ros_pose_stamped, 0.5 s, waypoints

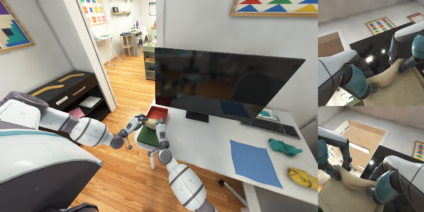R 557 252 431, 78 45 -45, 39 22 89, 3, tips 24 51 151, 30 75 155, 6 73 154. L 539 366 432, 87 -22 -45, -43 12 -90, 3, tips 23 -43 153, 32 -67 155, 7 -67 156. Base. Head 25 43. Camera 100 36 1080, 66 31 -68, 43 -90 0
right_pose: {position: {x: 0.5566, y: 0.2521, z: 0.4315}, orientation: {x: 0.429, y: 0.734, z: 0.456, w: 0.262}}
right_gripper: {position: 0.0025}
right_thumb: {thumb_x: 0.0241, thumb_y: 0.0507, thumb_z: 0.1508}
right_index: {index_x: 0.0298, index_y: 0.0746, index_z: 0.1549}
right_middle: {middle_x: 0.0057, middle_y: 0.0728, middle_z: 0.1538}
left_pose: {position: {x: 0.5394, y: 0.3656, z: 0.4324}, orientation: {x: -0.521, y: 0.672, z: -0.413, w: 0.326}}
left_gripper: {position: 0.0035}
left_thumb: {thumb_x: 0.0227, thumb_y: -0.0430, thumb_z: 0.1535}
left_index: {index_x: 0.0318, index_y: -0.0667, index_z: 0.1553}
left_middle: {middle_x: 0.0072, middle_y: -0.0670, middle_z: 0.1558}
base: {forward: 0.0000, left: 0.0000, turn_left: 0.000}
head: {pan: 0.442, tilt: 0.747}

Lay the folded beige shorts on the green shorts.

right_pose: {position: {x: 0.5071, y: 0.2439, z: 0.3665}, orientation: {x: 0.437, y: 0.750, z: 0.430, w: 0.248}}
right_gripper: {position: 0.0000}
right_thumb: {thumb_x: 0.0256, thumb_y: 0.0774, thumb_z: 0.1387}
right_index: {index_x: 0.0291, index_y: 0.0504, index_z: 0.1449}
right_middle: {middle_x: 0.0067, middle_y: 0.0636, middle_z: 0.1498}
left_pose: {position: {x: 0.4890, y: 0.3578, z: 0.3678}, orientation: {x: -0.534, y: 0.687, z: -0.388, w: 0.303}}
left_gripper: {position: 0.0000}
left_thumb: {thumb_x: 0.0258, thumb_y: -0.0797, thumb_z: 0.1376}
left_index: {index_x: 0.0289, index_y: -0.0424, index_z: 0.1441}
left_middle: {middle_x: 0.0071, middle_y: -0.0525, middle_z: 0.1483}
base: {forward: -0.0001, left: 0.0001, turn_left: 0.000}
